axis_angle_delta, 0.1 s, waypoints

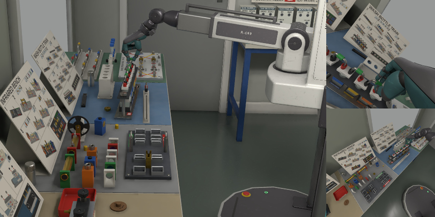R 766 16 178, 3 -2 -100, 98 21 3, 9, tips 15 35 122, 24 58 122, 6 59 122, -8 30 72, -17 31 64. Base. Camera 61 2127 849, 23 -90 -38, -96 -26 3

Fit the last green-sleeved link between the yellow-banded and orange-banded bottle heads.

position: 0.0 0.0 -0.2; rotation: 0.44 -0.88 0.19 0.6; gripper: 0.0; thumb: 0.1 0.5 -0.2; index: 0.0 -0.2 0.0; middle: 0.0 -0.2 -0.1; ring: 0.0 0.0 -0.1; little: 0.1 0.0 0.0
base: 0.0 0.0 0.0
